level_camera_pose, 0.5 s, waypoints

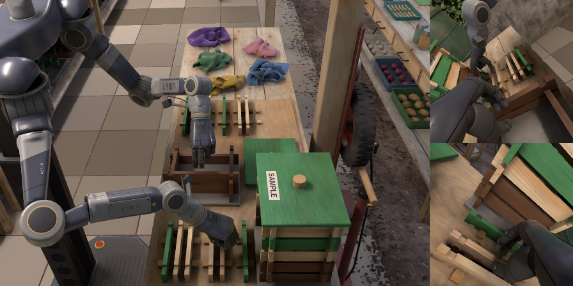R -12 952 722, 3 100 0, 100 -3 -2, 15, tips 15 32 125, 24 62 125, 7 62 125, -10 40 66, -21 39 60. L -80 865 973, 0 100 -5, -7 5 100, 19, tips 15 -30 125, 24 -64 126, 6 -64 125, -10 -42 59, -22 -40 53. Base. Camera 1025, -2 63 78, 100 3 0
R497738431503600500600497498015t500500500i500500500m500500500r500500500l500500500 L480716493500600495493505600019t500500500i500500500m500500500r500500500l500500500 B500500500

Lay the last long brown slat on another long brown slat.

R497738431504600499600496498015r500500499 L476724534504600495439506579015t500498499i499502500m500502500r500502507l501501505
